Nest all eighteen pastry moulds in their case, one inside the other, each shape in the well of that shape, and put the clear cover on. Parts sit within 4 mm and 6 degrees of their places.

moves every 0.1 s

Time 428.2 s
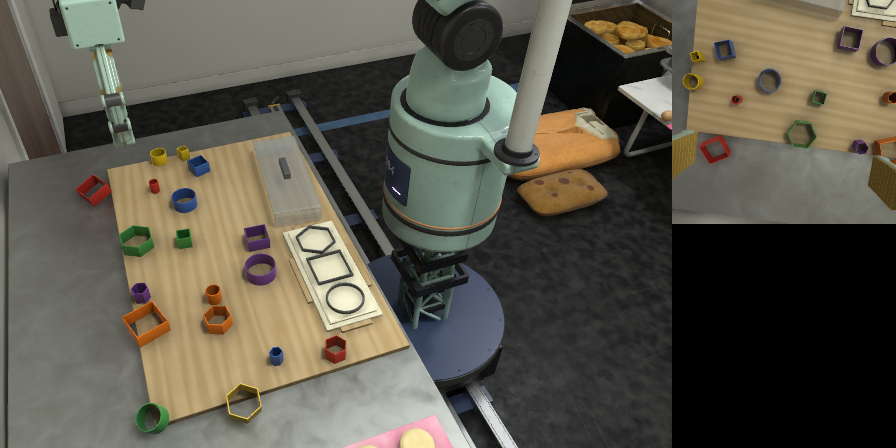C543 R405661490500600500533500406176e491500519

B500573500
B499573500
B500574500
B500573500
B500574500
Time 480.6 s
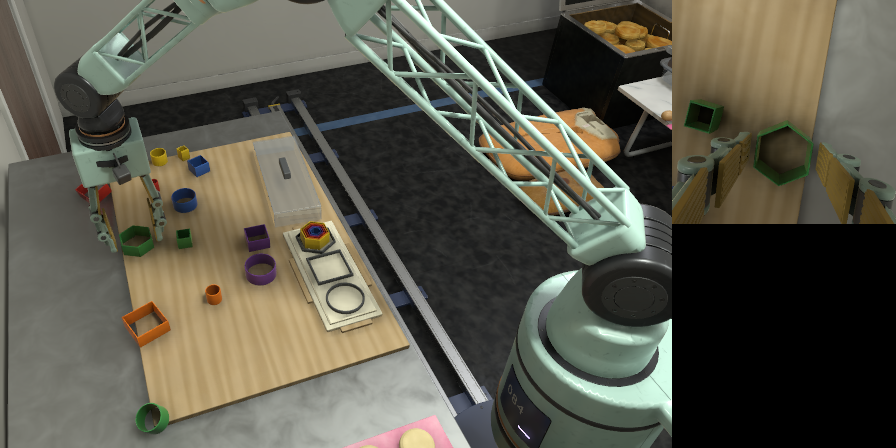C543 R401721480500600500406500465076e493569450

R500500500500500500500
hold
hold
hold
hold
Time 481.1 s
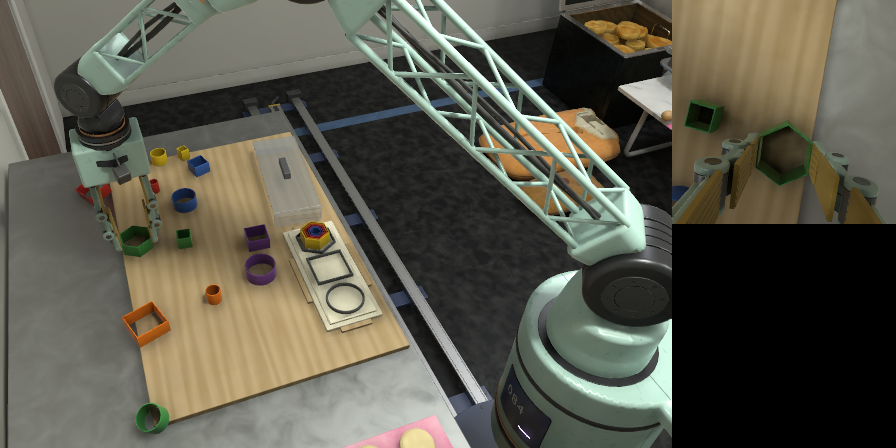C543 R401721480500600500406500465056e493569450

hold
R500500500500500500494
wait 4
R500490500
R502479500
R514467500
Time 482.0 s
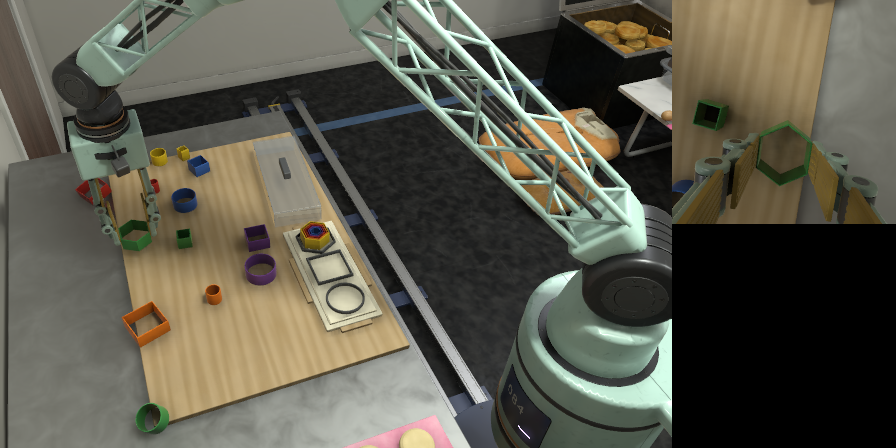C543 R401717480500600500406500465055e495567449

R528466501
R544474502
R553489502500501499500
R558499501
R559499501
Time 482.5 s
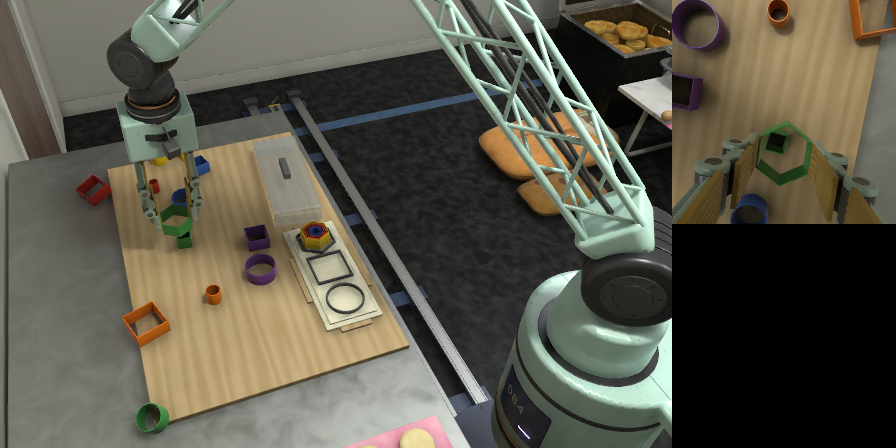C543 R426707480498600501406498466055e512549447

R559500502
R559500502
R559500502
R558500501
R559500502
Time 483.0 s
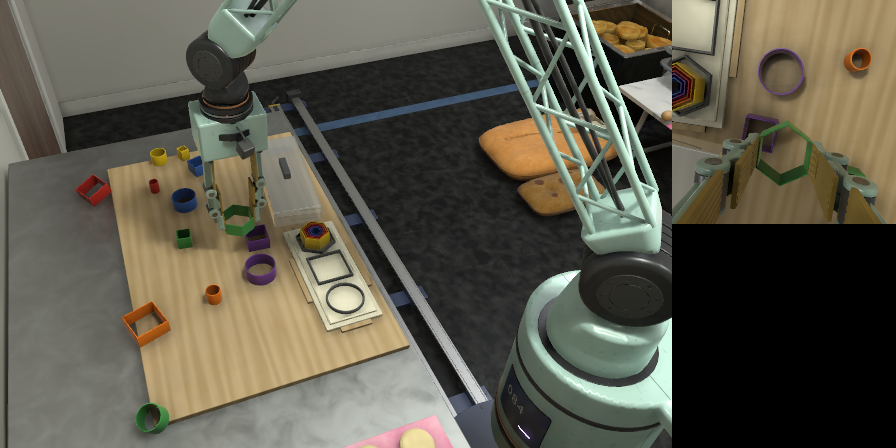C543 R457707480498600501406498466055e530537446

R559500502499501497500
R558500501
R557502501
R551502502
R542503502
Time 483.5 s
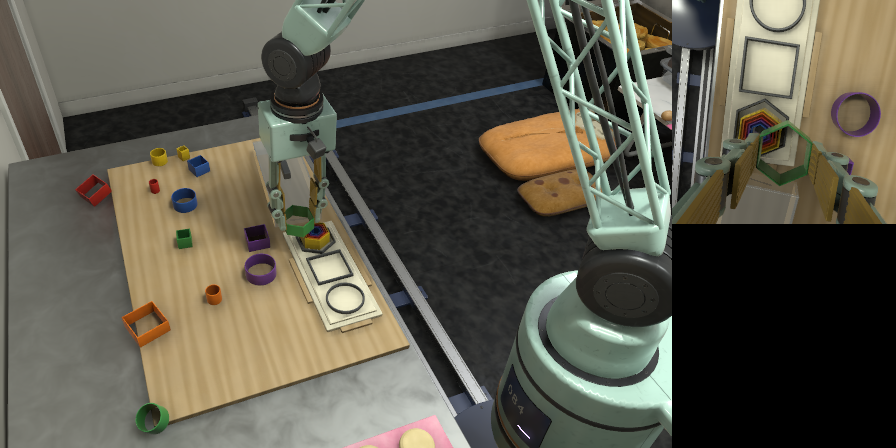C543 R484707479498600500406498466055e547528446

R528504501
R516505500
R507504500
hold
hold
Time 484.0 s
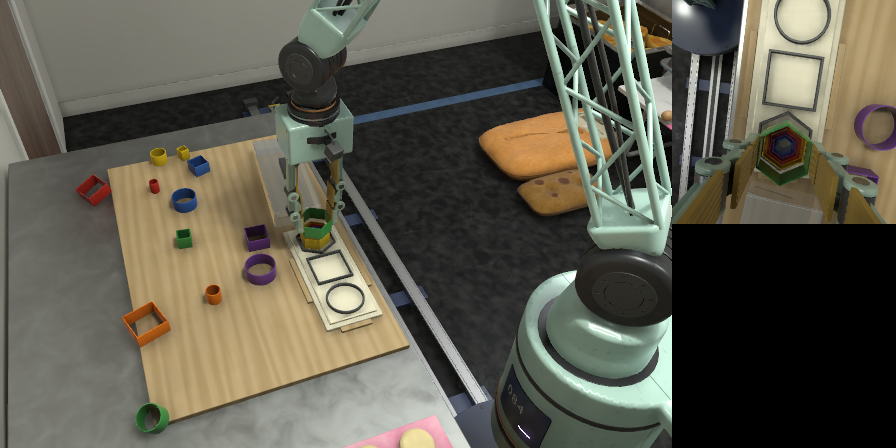C543 R492709479500600500406500466055e550527446

hold
R500503500
R500507500
R500511500
R500514500
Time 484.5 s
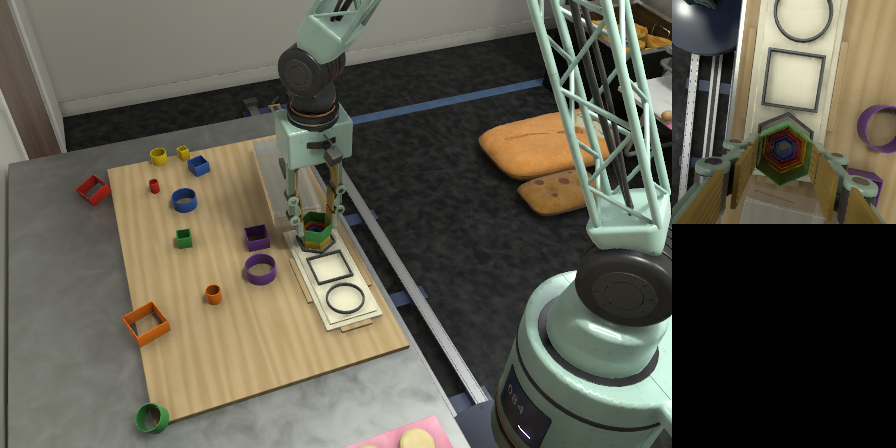C543 R492712479500600500406500466055e548528447

R500515500
R500514500
R500510499
R500507500
hold
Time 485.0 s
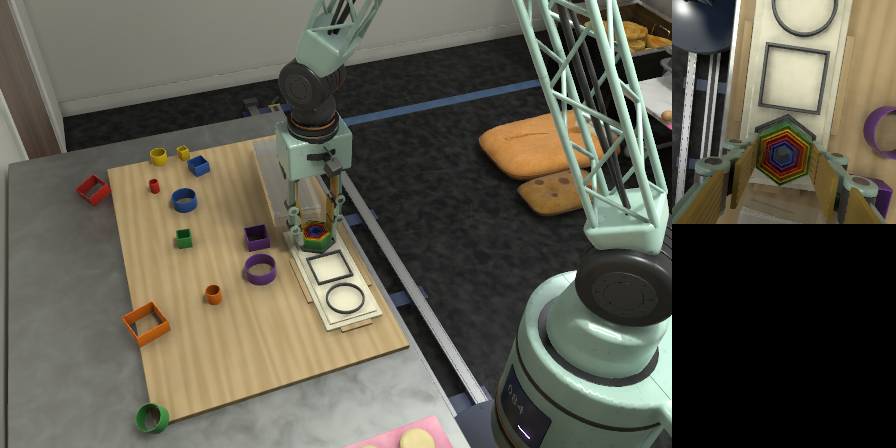C543 R492717479500600500406500466056e543531450

hold
hold
R500500500
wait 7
R500500500500500500514
hold
hold
hold
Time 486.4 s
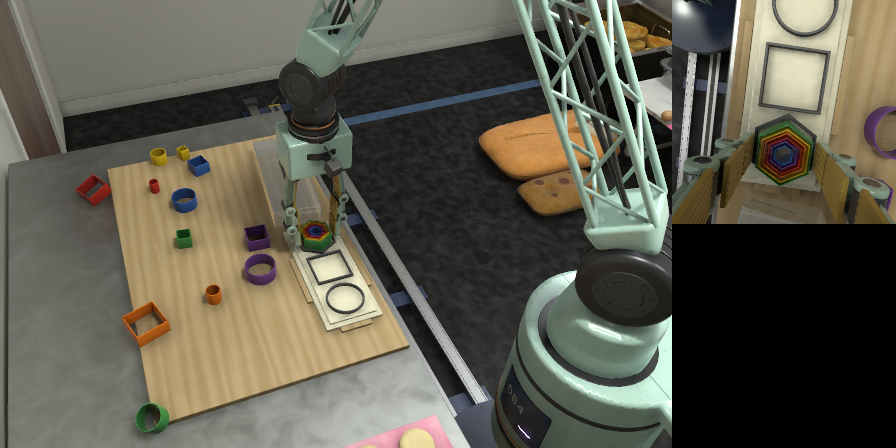C543 R492717479500600500406500466070e543531450

R500498500
R500491500
R496484501500500500466
R482481508
R466483515
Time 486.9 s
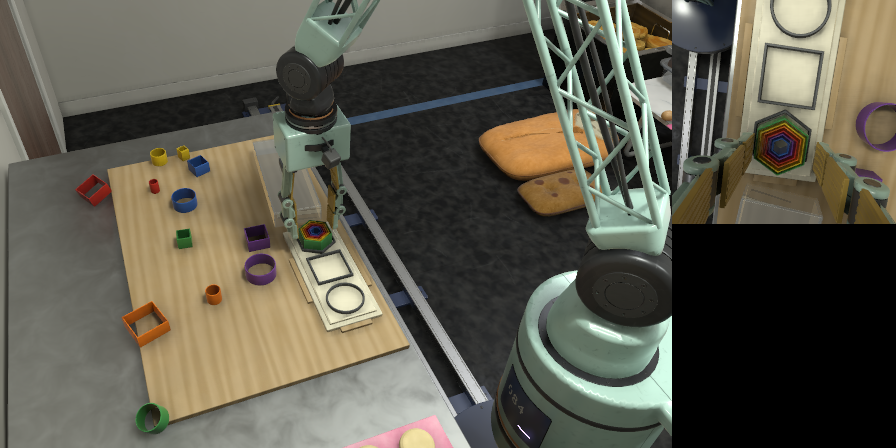C543 R489712480500600500406500466070e546529448

R454490521
R449496522
R447500523
R448500523
R448501523
